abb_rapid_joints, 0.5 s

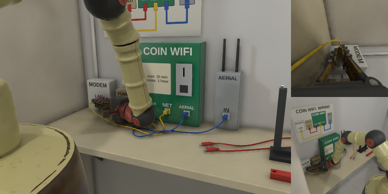R joints 12 51 48 61 107 83 -71, 736 125 51, 50 86 -2, 1 2 100, 13. Torso joints 234. Camera -228 -362 350, 93 27 -25, 27 -96 -3
MoveAbsJ [11.6,50.8,47.5,61.2,107.2,82.6,-70.5], vmax, fine, tool0;
g_MoveTo 12.7;
Set_torso [234.1];

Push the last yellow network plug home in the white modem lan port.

MoveAbsJ [11.6,50.5,47.6,61.4,107.1,82.5,-70.5], vmax, fine, tool0;
g_MoveTo 23.2;
